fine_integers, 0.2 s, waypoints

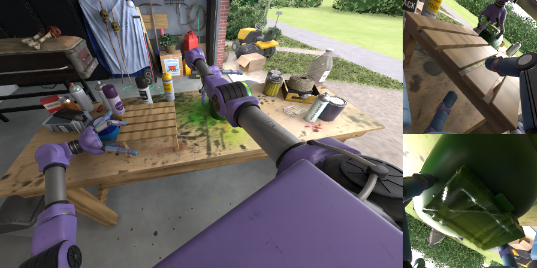R 733 -600 141, -20 -61 -77, 93 -36 4, 156, tips 0 -88 179, 146 0 157, 0 88 179, -146 0 157. L 729 3 112, 15 -98 -14, -18 -16 97, 76, tips 0 48 179, 143 0 160, 0 -48 179, -143 0 160. Camera 88 -42 630, 59 -37 -72, -53 -85 0
73326,-59993,14135,21668,14623,-7515,15582,0,-8771,17864,14603,1,15727,-1,8771,17900,-14616,-1,15711,72934,275,11206,17133,-448,2696,7637,0,4813,17893,14296,0,16031,-1,-4784,17871,-14294,0,16033

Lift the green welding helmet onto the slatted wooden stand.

73340,-59993,14121,21667,14620,-7503,13647,0,-7571,17864,14611,-1,15713,-1,7571,17900,-14645,-1,15737,72936,301,11208,17130,-447,2696,6659,0,4313,17893,14596,0,15731,-1,-4285,17871,-14594,0,15733
